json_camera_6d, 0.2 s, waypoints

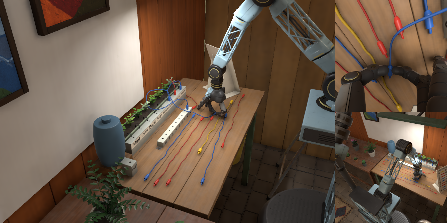R 274 13 1801, 5 84 54, -60 -41 69, 5, tips 0 -18 158, 30 113 167, 0 11 160, -30 108 169. Base. Camera 1750, -3 -86 -51
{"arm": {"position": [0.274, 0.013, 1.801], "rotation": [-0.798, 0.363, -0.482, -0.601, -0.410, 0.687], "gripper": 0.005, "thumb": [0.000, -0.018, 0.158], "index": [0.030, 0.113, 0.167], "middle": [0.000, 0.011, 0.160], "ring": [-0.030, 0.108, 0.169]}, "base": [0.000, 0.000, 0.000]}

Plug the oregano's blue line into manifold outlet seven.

{"arm": {"position": [0.274, -0.013, 1.785], "rotation": [-0.798, 0.364, -0.481, -0.600, -0.398, 0.694], "gripper": 0.000, "thumb": [0.000, -0.014, 0.156], "index": [0.030, 0.115, 0.165], "middle": [0.000, 0.006, 0.157], "ring": [-0.030, 0.114, 0.166]}, "base": [-0.001, 0.000, 0.000]}
